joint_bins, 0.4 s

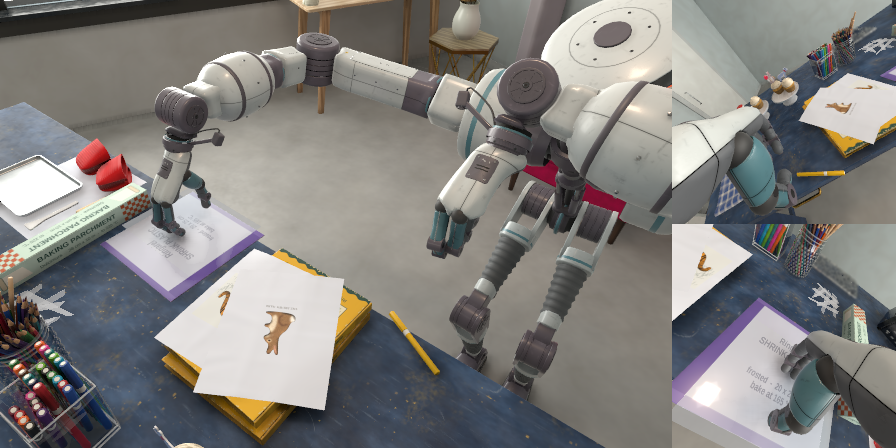R joints -11 100 49 87 94 -73 6, 681 -660 937, -28 0 -96, 96 -2 -28, 68, tips 21 14 153, 30 104 155, 6 101 155. L joints 151 28 -81 120 -97 98 -90, 598 -51 1133, 0 0 -100, -100 0 0, 16, tips 24 -33 133, 26 -84 135, 8 -54 93. Torso joints 292. Camera 1154 142 1653, -60 -47 -65, -62 79 1

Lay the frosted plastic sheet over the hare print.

136 117 128 139 121 120 130 143 128 128 128 127 126 128 128 128 128 128 128 128 128 128 128 128 34 128 128 128 128 128 128 128 128 128 128
